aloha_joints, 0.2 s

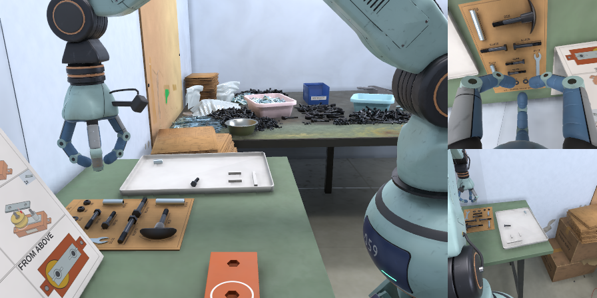R joints 10 29 80 3 60 -52, 543 -99 125, 1 1 -100, 76 65 1, 25, tips 0 -21 132, 17 10 132, -18 10 132. Torso joints 206. Base. Camera 416 561 351, -14 -94 -30, -99 16 -3
[0.181, 0.513, 1.399, 0.045, 1.045, -0.903, 0.18, 0.000, -0.021, 0.132, 0.017, 0.010, 0.132, -0.018, 0.010, 0.132, 0.206, 0.000, 0.000, 0.000]

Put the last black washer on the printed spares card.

[0.182, 0.484, 1.432, 0.045, 1.050, -0.905, 0.18, 0.000, -0.020, 0.132, 0.017, 0.010, 0.132, -0.018, 0.010, 0.132, 0.206, 0.000, 0.000, 0.000]
